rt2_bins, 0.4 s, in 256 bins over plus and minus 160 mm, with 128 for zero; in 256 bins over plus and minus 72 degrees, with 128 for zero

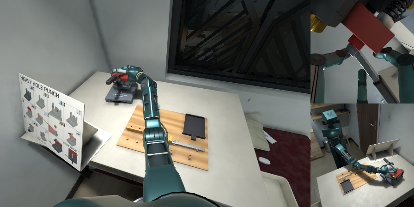R 502 590 163, -23 96 -16, -94 -26 -20, 48, tips 0 -33 153, 28 16 153, -27 16 153. Base. Head 34 46. Camera 95 44 563, 58 39 -71, 56 -83 0

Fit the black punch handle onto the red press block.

0 127 128 141 128 128 128 179 128 128 128 128 128 128 128 128 128 128 128 128 128 128
